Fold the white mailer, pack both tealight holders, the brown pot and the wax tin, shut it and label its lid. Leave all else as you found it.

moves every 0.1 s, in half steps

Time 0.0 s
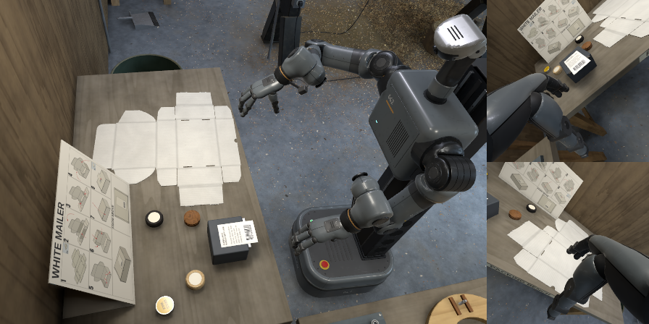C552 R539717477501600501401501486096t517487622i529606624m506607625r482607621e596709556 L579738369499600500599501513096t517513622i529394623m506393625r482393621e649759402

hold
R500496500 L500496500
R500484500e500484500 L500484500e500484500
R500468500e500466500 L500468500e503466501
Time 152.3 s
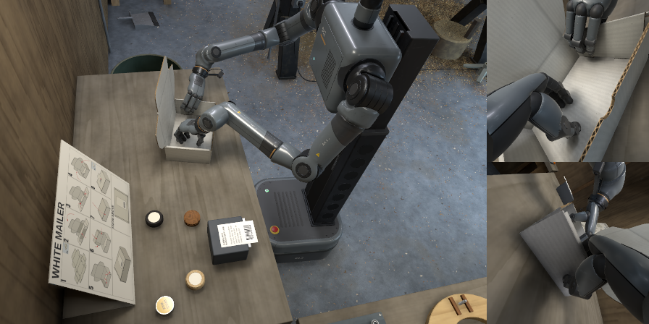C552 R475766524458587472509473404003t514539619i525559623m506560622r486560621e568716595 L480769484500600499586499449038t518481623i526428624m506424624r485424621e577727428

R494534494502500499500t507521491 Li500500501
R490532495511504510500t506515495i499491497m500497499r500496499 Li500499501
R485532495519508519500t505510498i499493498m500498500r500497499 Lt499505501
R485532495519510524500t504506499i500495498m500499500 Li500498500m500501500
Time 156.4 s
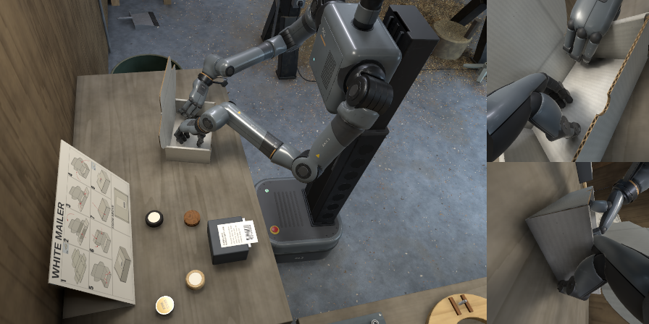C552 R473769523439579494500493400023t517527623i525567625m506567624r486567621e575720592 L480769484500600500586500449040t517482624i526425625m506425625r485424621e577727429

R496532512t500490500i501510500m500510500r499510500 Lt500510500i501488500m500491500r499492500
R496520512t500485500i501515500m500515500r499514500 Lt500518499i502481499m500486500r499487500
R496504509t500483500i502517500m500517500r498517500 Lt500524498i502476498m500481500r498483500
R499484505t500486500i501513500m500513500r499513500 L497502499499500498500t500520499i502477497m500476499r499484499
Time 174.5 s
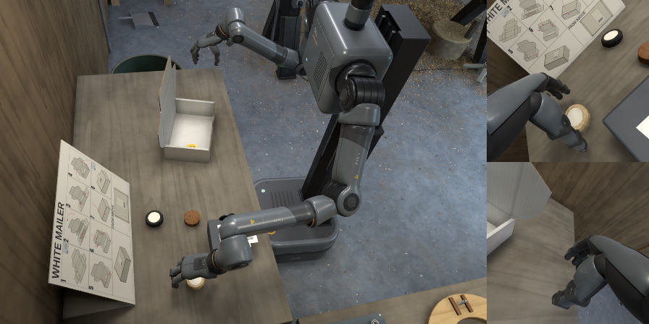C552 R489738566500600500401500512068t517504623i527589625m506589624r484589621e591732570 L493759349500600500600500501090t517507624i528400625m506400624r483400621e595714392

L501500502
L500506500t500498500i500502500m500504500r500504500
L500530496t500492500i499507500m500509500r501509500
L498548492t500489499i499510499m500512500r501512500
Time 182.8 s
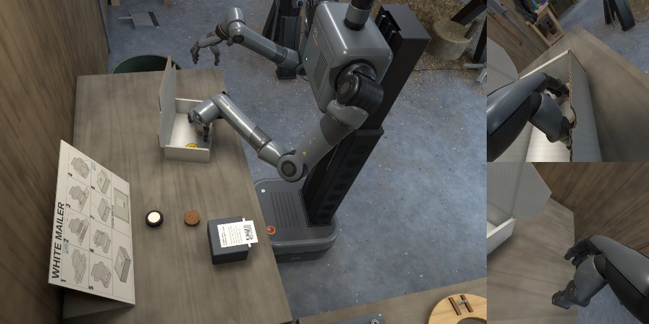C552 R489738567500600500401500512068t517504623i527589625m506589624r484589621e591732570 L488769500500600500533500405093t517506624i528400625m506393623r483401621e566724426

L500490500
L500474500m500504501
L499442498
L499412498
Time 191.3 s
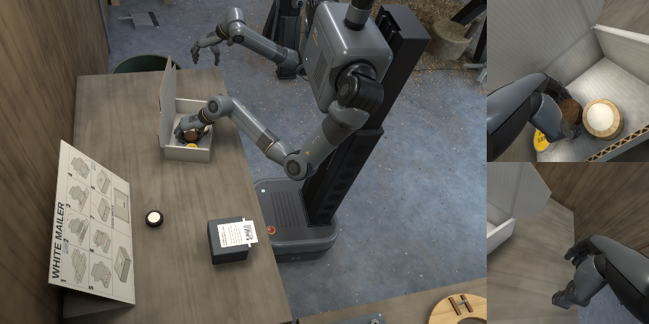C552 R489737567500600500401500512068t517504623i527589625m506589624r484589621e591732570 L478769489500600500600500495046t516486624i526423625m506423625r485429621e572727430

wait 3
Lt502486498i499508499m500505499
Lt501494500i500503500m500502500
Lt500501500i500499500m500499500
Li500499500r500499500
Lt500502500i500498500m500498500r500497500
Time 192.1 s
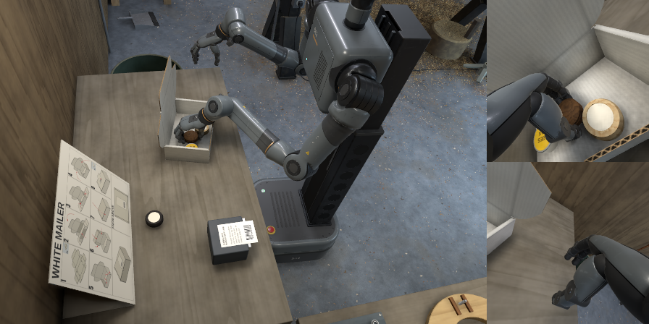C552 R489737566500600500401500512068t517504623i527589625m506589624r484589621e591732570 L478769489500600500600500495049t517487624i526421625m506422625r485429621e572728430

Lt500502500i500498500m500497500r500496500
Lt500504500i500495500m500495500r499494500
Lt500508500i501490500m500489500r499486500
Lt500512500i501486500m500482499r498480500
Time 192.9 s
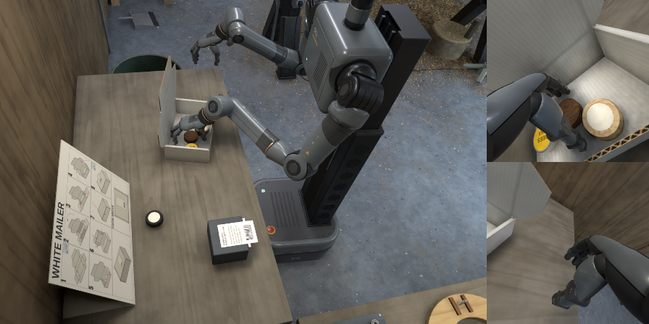C552 R489738567500600500401500512068t517504623i527589625m506589624r484589621e591732570 L478769489500600500600500495093t517506624i528400625m506393623r483401622e572728430

L500490500
L500474500m500504501
L499444498
L499412498
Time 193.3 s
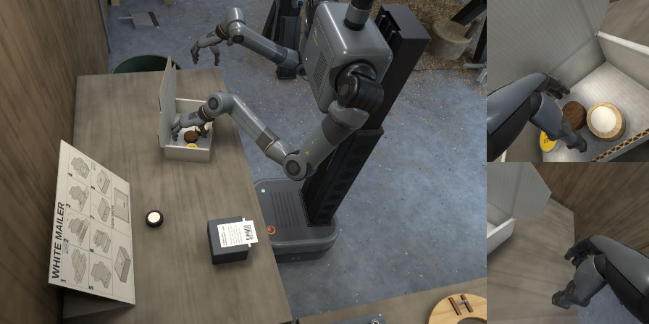C552 R489738567500600500401500512068t517504623i527589625m506589624r484589621e591732570 L478763489500600501600500495090t517507624i528400625m506400625r483400622e572727430

L500398493499498498500
L501400483499494498500
L503430451499484498500
L508466416499474498500e515500470
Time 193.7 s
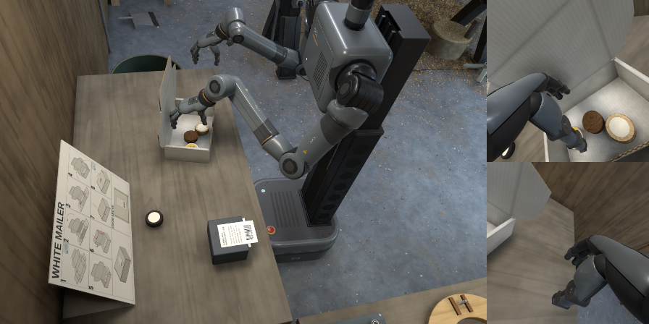C552 R489738567500600500401500512068t517504623i527589625m506589624r484589621e591732570 L478743484500600500600500501090t517507624i528400625m506400625r483400622e569726429

L510490396500468500500
L508498390500468500500
L508502393499468498500
L509502394499466498500
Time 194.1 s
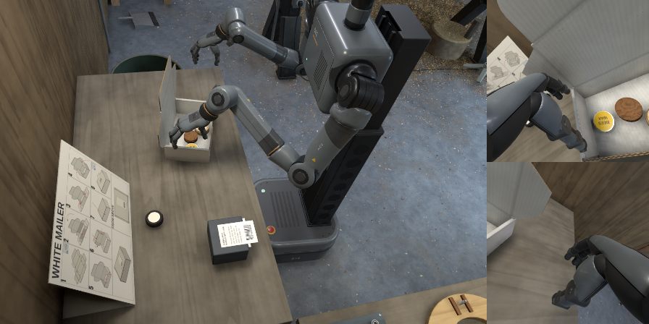C552 R489737566500600500401500512068t517504623i527589625m506589624r484589621e591732570 L480742461500600501597500524090t517507624i528400625m506400625r483400622e576727422

L506500394497466499500
L500502392498466501500e518498473
L485506397500468500500e503494477
L464510402499468498500e483490487
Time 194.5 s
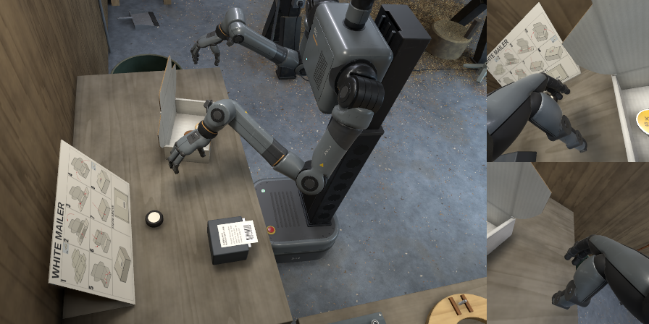C552 R489737566500600500401500512068t517504623i527589625m506589624r484589621e591732570 L480743438500600501588500548090t517507624i528400625m506400625r483400622e580727417

L450512409497468499500e468486494
L446514411498468501500e462484495
L445514409498466501500e457480495
L445514409498466501500
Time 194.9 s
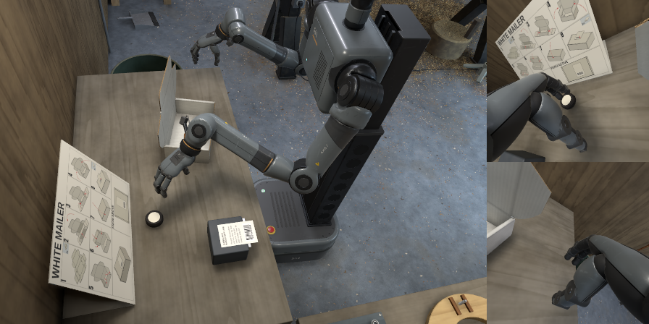C552 R489738567500600500401500512068t517504623i527589625m506589624r484589621e591732570 L468745418501600500574499568090t517507624i528400625m506400625r483400622e571723416

L445516412498468501500
L446522414498470501500
L459548436498478501500
L477576465498488501500
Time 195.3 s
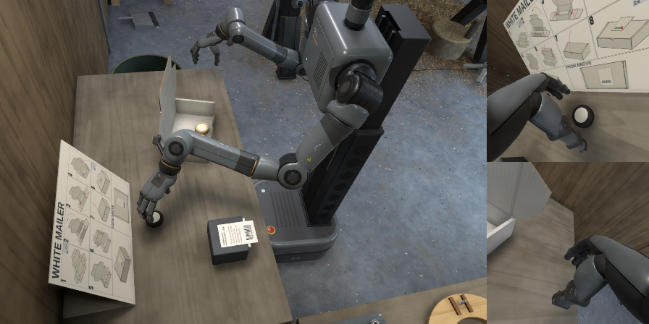C552 R489738566500600500401500512068t517504623i527589625m506589624r484589621e591732570 L458751401501600501557499582090t517507624i528400625m506400625r483400622e561718416

L491562489498494501500
L499526498
hold
hold
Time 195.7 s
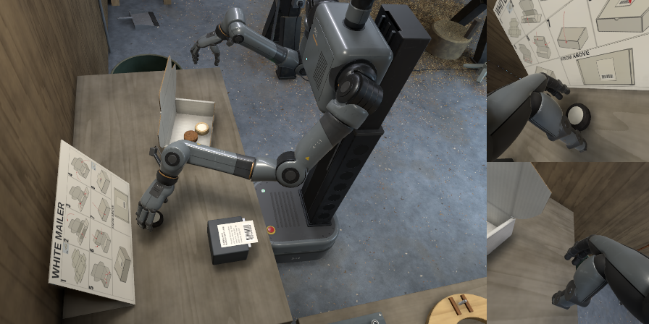C552 R489737567500600500401500512068t517504623i527589625m506589624r484589621e591732570 L456759399501600500555500584090t517507624i528400625m506400625r483400622e561718417

L500526496t500499500m500501500
L498550489t500493500i499506500m500507500r501506499
L500550493t500489500i499511500m500512500r501510499
L499534498t500489500m500512500r501511500
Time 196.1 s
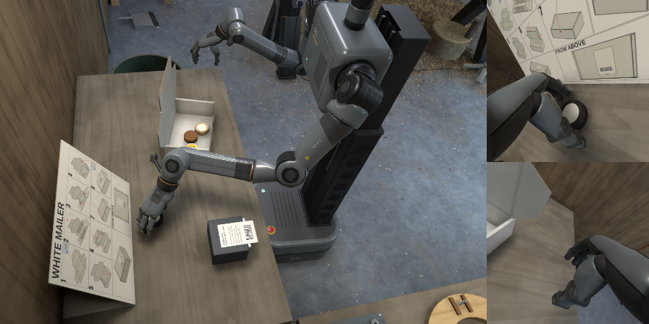C552 R489738566500600500401500512068t517504623i527589625m506589624r484589621e591732570 L456767397501600500555500584077t517500624i528406625m506406625r483406621e561718418

L501518502t500490500i499509500m500512500r501512500
Lt500490500i499510500m500512500r501512500
Lt500490500i499510500m500512500r501512500
Lt500491500i499509500m500512500r501512500
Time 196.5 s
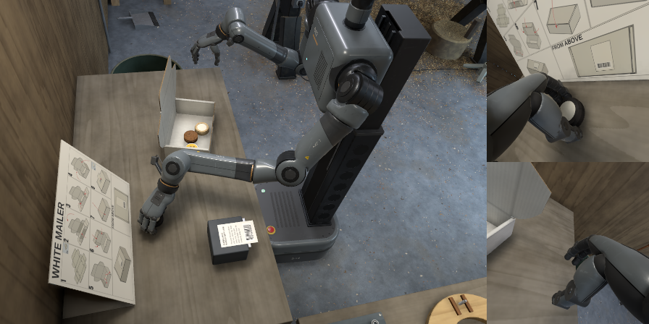C552 R489737567500600500401500512068t517504623i527589625m506589624r484589621e591732570 L456769398500600500555500583054t517489624i527418625m506420625r484420621e561718419

Lt500503500i499511500m500500499r500505500
Lt500497499i500500499m500502499r500501500
Lt501489499i500502499m500502499
Lt501481498i500504499m500505499
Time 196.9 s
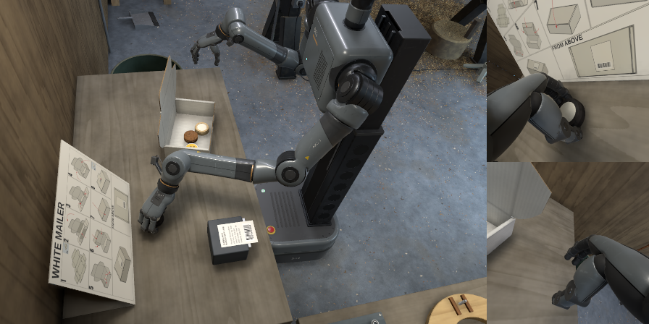C552 R489738567500600500401500512068t517504623i527589625m506589624r484589621e591732570 L456769397500600500555500583052t517490624i527420625m506421624r485425621e561718419

Lt501484498
L499502498t501483498i499509499m500508499r500503500
Lm500509499
hold
L499500498
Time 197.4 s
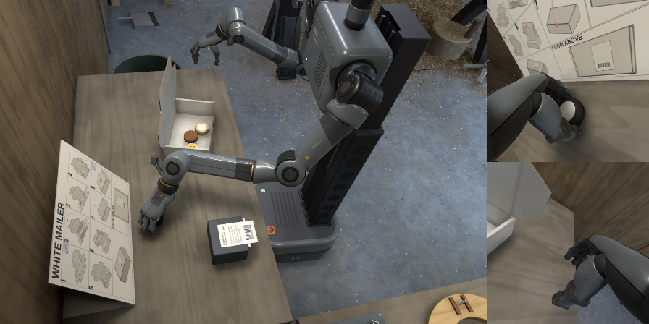C552 R489737567500600500401500512068t517504623i527589625m506589624r484589621e591732570 L456769397500600500555500583050t517488624i527420625m506421625r485428621e561718419

L499488498
L499468498
L500434500e500494484
L503410505500502500500e500492481
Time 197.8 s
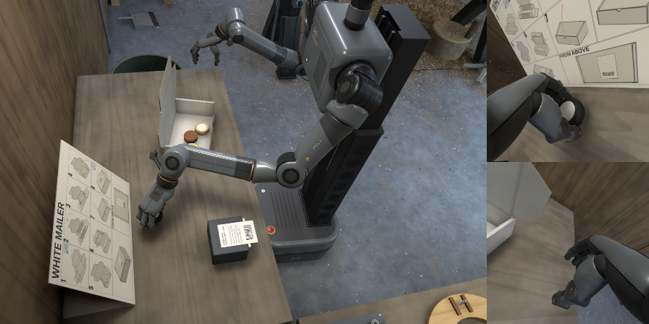C552 R489738566500600500401500512068t517504623i527589625m506589624r484589621e591732570 L456760397500600500555500583050t517488624i527420625m506421625r485428621e561718417

L514408524500508500500e511500487
L529428548500516500500e522510494
L541454571500524500500e537520499
L549476585502530499500
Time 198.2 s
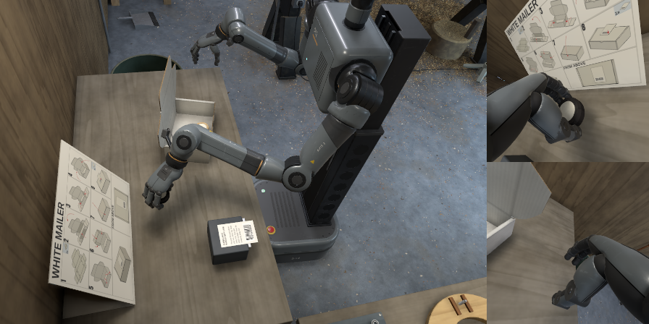C552 R489737567500600500401500512068t517504623i527589625m506589624r484589621e591732570 L463746409499600500566501575050t517488624i527420625m506421625r485428621e566720415

L555486591502532499500
L555488591502532499500
L553488592501532497500
L553488592499532498500
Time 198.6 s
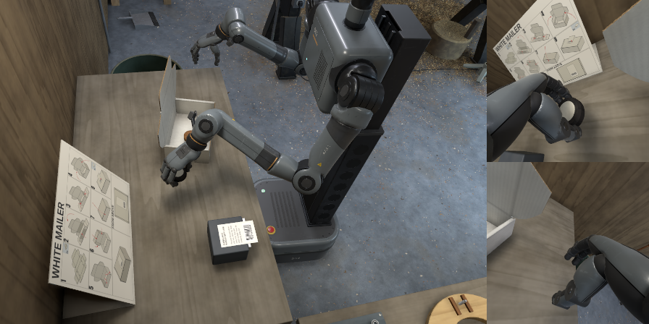C552 R489737566500600500401500512068t517504623i527589625m506589624r484589621e591732570 L475743428500600500582500557050t517488624i527420625m506421625r485428621e576725417

L546488596500530500500e527512507
L537490599502528499500e513508511
L520494603502526499500e495506519
L505498605502524499500
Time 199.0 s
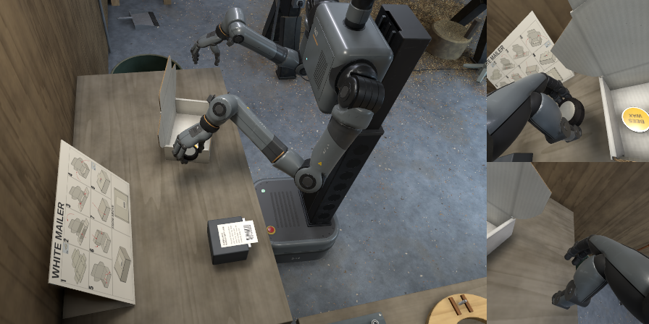C552 R489737566500600500401500512068t517504623i527589625m506589624r484589621e591732570 L481742450500600500592500539050t517488624i527420625m506421625r485428621e579727419

L497500607502524499500
L496500605500522500500
L496498605500522500500
L497500607500522500500e464492533
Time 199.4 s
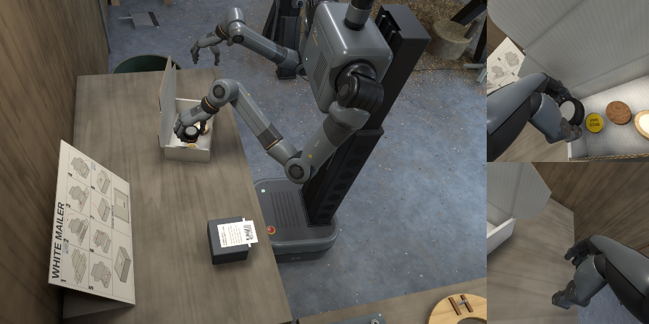C552 R489737566500600500401500512068t517504623i527589625m506589624r484589621e591732570 L481742473500600499597500523050t517488624i527420625m506421625r485428621e573727427

L495500608502522499500e452482517
L496500605503522501500e443474506
L496500605501522502500e441470510
L498500604500522500500e436462513
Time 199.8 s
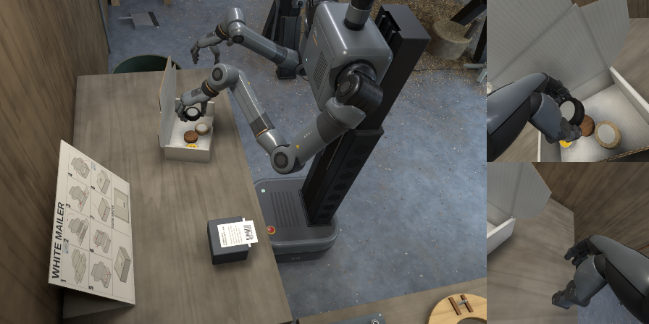C552 R489738566500600500401500512068t517504623i527589625m506589624r484589621e591732570 L480742496500600499600500507050t517488624i527420625m506421625r485428621e561722431

L496498605502522499500e428450513
L495500596502520499500e431446514
L497500558503512501500e459466509
L501500521
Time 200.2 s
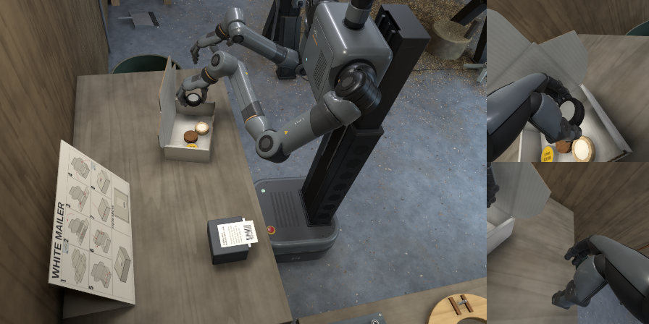C552 R489738567500600500401500512068t517504623i527589625m506589624r484589621e591732570 L479742513500600499600500496050t517488624i527420625m506421625r485428621e548712434

hold
L501498497
hold
hold
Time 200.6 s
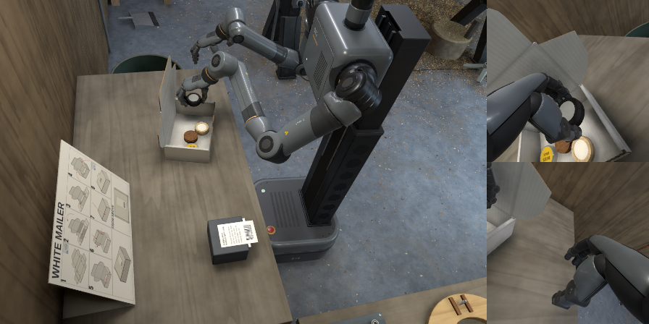C552 R489737566500600500401500512068t517504623i527589625m506589624r484589621e591732570 L479742513500600500600500496050t517488624i527420625m506421625r485428621e548713434

L497514499
L497532499
L497558499m500509497
L500580500
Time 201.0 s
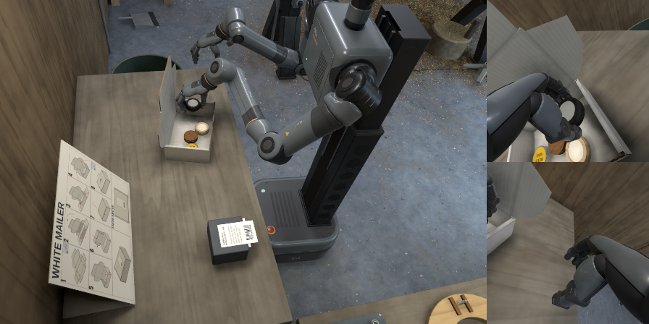C552 R489737566500600500401500512068t517504623i527589625m506589624r484589621e591732570 L478752512500600500600500496050t517488624i527420625m506421625r485428621e550714434

L501586502
L501578502e512510504
L500556500
L501536497
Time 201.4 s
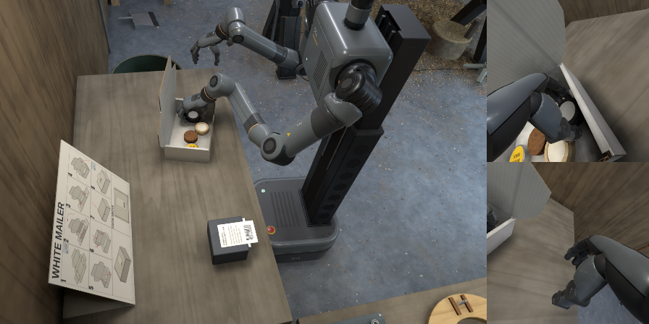C552 R489738567500600500401500512068t517504623i527589625m506589624r484589621e591732570 L478766513500600500600500496050t517488624i527420625m506422624r485428621e552716435

L502524499500500500500
L502518499
L500510500
hold
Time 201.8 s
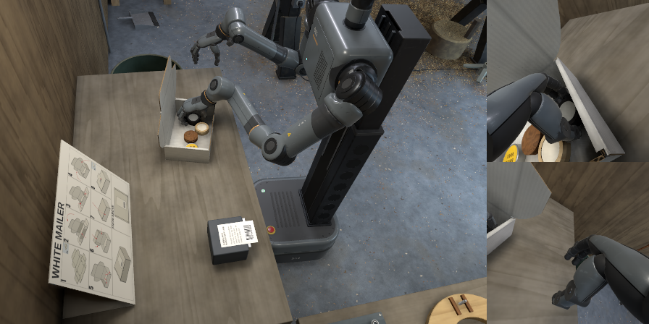C552 R489737566500600500401500512068t517504623i527589625m506589624r484589621e591732570 L478769512500600500600500496050t517488624i527420625m506422624r485428621e553717436

hold
L500500500
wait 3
Lt501490499i500505500m500505499
L500502500t500498500i500501500m500501500
Lt500501500i500499500m500499500r500499500
Lt500501500i500498500m500498500r500498500
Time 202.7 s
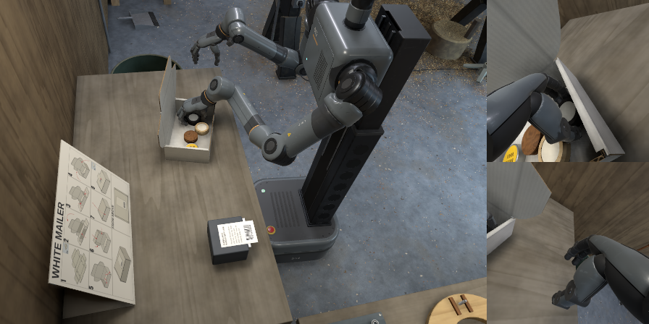C552 R489737566500600500401500512068t517504623i527589625m506589624r484589621e591732570 L478769512500600500600500496054t516490623i527419625m506420624r485427621e553717436

Lt500502500i500497500m500498500r500497500
Lt500502500i500497500m500497500r500497500
Lt500506500i501492500m500493500r499490500
Lt500506500i501491500m500492500r499487500
Lt501506500i501492500m500493500
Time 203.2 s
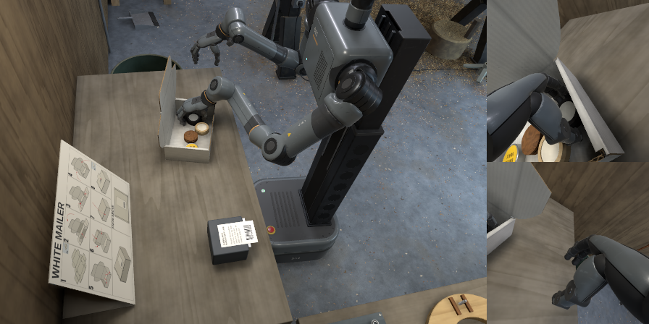C552 R489737567500600500401500512068t517504623i527589625m506589624r484589621e591732570 L479769512500600500600500496064t516495624i527413625m506415624r484418621e553717436

Lt500501500m500495501
L500496500t500499500i500501500m500496501r500498500
L500486500t500498500i500503500m500496501
L500476500m500499500
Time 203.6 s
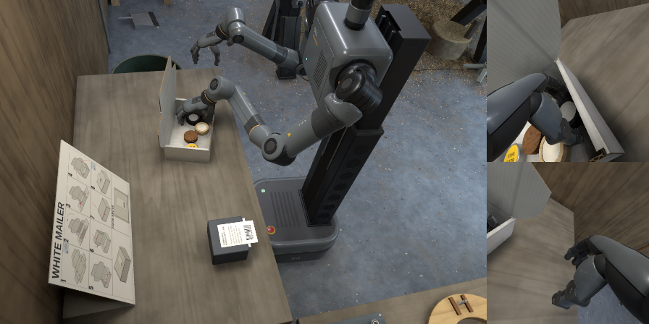C552 R489738567500600500401500512068t517504623i527589625m506589624r484589621e591732570 L479768512500600500600500496069t517496624i527411625m506410625r484412621e553717436

L500468500t500499500m500502500
L500470500
hold
L500496500
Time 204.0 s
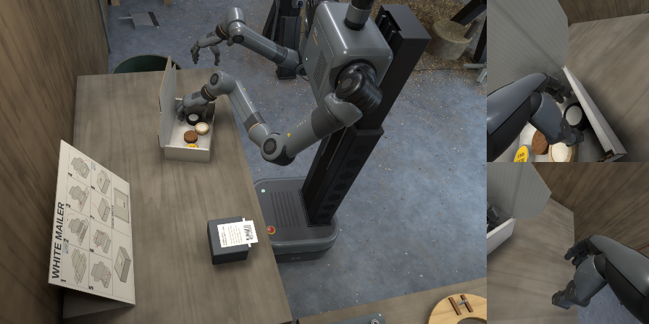C552 R489737567500600500401500512068t517504623i527589625m506589624r484589621e591732570 L479763512500600500600500496067t517495624i527412625m506411625r484412621e553716435

hold
hold
R500496500 L500498500
R500486500e500486500 L500486500e497484499
R500470500e502468499 L500470500e499468498
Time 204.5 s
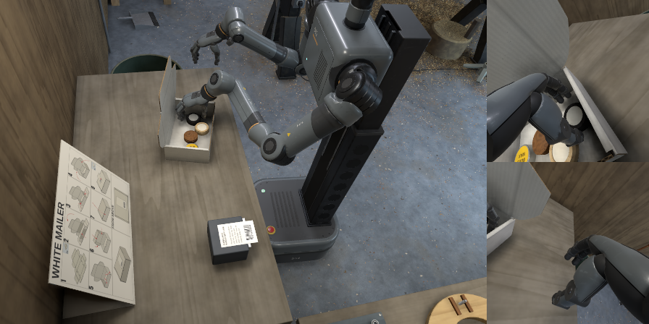C552 R489736567500600500401500512068t517504623i527589625m506589624r484589621e591731570 L478762513500600500600500496067t517495624i527412625m506411625r484412621e552715435

R500456500e500458500 L500456500e499456498
R502448499e496458500 L502448499e499456498
R502448499e494458501 L502448499e499458498
R500456500e498458501 L500456500e500458500
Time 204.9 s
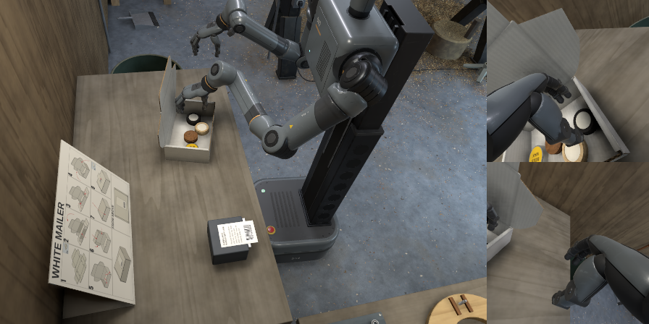C552 R489726566500600500401500512068t517504623i527589625m506589624r484589621e590722570 L479751512500600500600500496067t517495624i527412625m506411625r484412621e552706435

R500460500e500458500 L500460500e500458500
R500462500e503458501 L500462500e501458502
R500472500e509458499 L500472500e501460502
R500488500 L500488500
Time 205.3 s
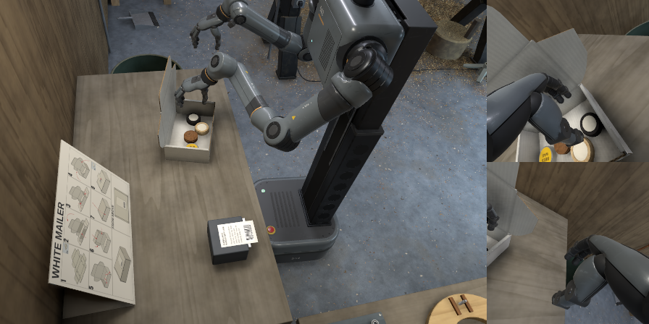C552 R489718567500600500401500512068t517504623i527589625m506589624r484589621e591713570 L479743512500600500600500496067t517495624i527412625m506411625r484412621e552697435

hold
hold
hold
hold
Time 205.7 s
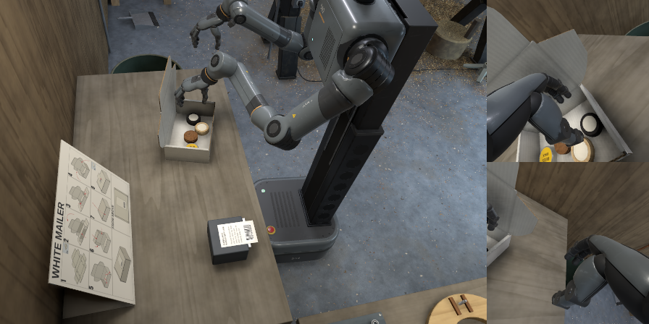C552 R489718567500600500401500512068t517504623i527589625m506589624r484589621e591712570 L479743512500600500600500496067t517495624i527412625m506411625r484412621e552696435

R481510484477506505500t500502500r500499500e498500497 L525496468501500509500t500496500i500504500m500503500r500503500
R457522468455510511500i500499500m500499500e497500495 L551494437501500521500t500491500i499509500m500509500r501509500
R450528460446512514500e501500502 L561496423501498525500t500488500i499512500m500512500r501512500
R449528458443514514500e504498507 L563496422501498525500t500488500i499512500m500512500r501512500
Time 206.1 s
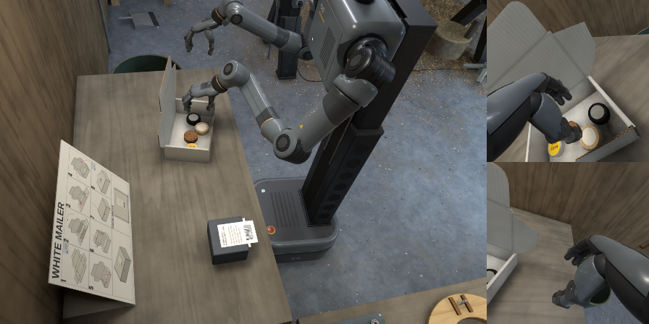C552 R481722560493596474402498518066t517506623i527588625m506588624r484588621e590712570 L486742502488599500599512496052t517488624i527420625m506419625r484420621e561700422

R448530461443514514500e502498503 L561498423500498523500t500499500i500501500m500501499r500505500
R448532461443514514500e501500502 L559502427500500523500t501491499i500505499m500503499r500505500
R452534455444514513500e499502494 L552514431501500521500t500501500i500502500m500503500
R454534444449514512500e497502488 L544532438501498518500t500497500i500505500
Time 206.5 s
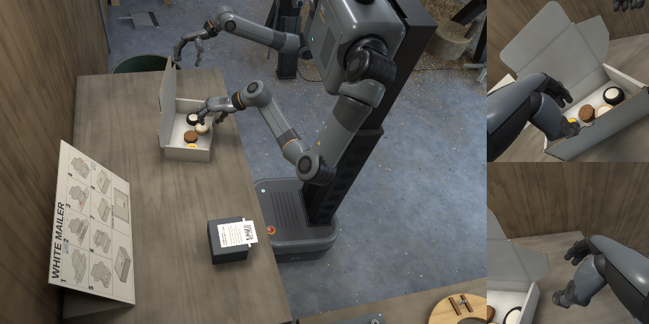C552 R470728550482577439404499528065t517506623i527588625m506588624r484588621e590712570 L498743486471596501596529497037t517480623i526427624m506425624r485428621e576699404

R470530427466510509500e500502488 L519558463500498512500t500497500i500501500m500501500
R489524420484504505500e502504485 L496578486t501480496i499510498m500504498
R497514445495502503500e502504485 L488568500t500499500i500501500m500502500
L491544501500502500500t500495499i500504500m500503500
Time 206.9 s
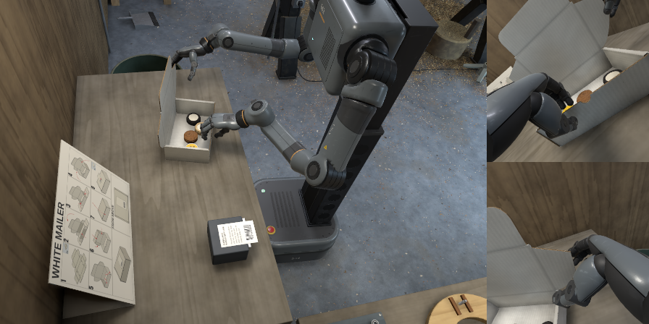C552 R466732535476565428405500532065t517506623i527588625m506588624r484588621e590713567 L499756481466594500594534498022t518469622i525433624m506429624r485428621e581700403

R502502499498500501500 L498520501t499509502i500495501m500500501
hold
R500500500
Lt500502500m500499500
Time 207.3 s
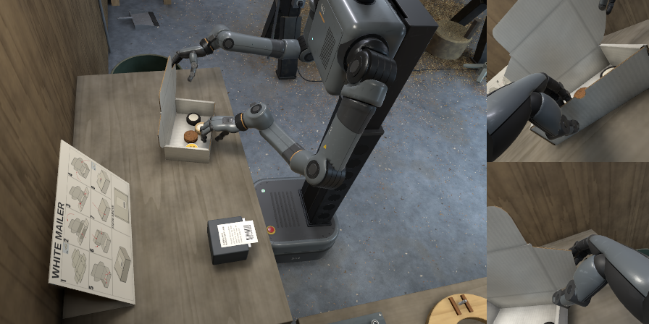C552 R466733535475564428405500532065t517506623i527588625m506588624r484588621e590713567 L499759481466594501594534497032t517478624i526429624m506429625r485428621e581700404

hold
hold
L500500500t500495500i500504500m500505500r500505500
Lm500505500
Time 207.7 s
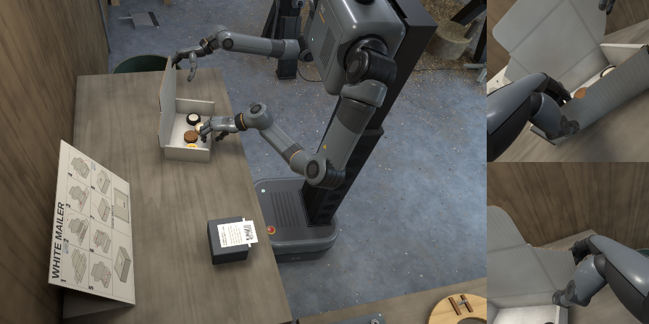C552 R465733535475564428405500532065t517506623i527588625m506588624r484588621e590713567 L498759481466594501594534497032t517477623i526429625m506429625r485429621e581700404

Lt500495500i500504500m500505500r500505500
Lt500496500i500504500m500505500r500505500
Lt500496500i500504500m500505500r500505500
Li500504500m500505500r500506500
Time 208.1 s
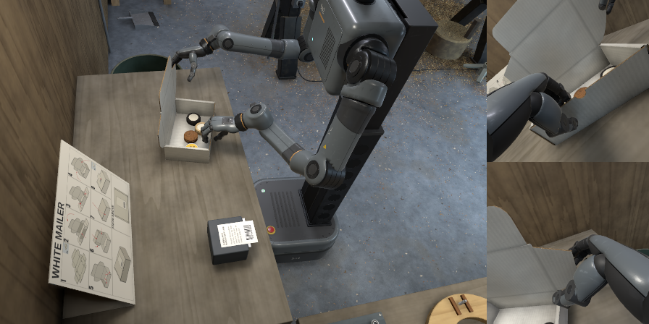C552 R465733535475564428405500532065t517506623i527588625m506588624r484588621e590713567 L498759481466594501594534497019t517471624i525434625m506436625r486436621e581700404

Lt500496500i500504500m500505500r500506500
Lt500496500i500504500m500505500r500506500
Lt500496500i500505500m500505500r501506500
Lt500496500i500505500m500505500r501506500
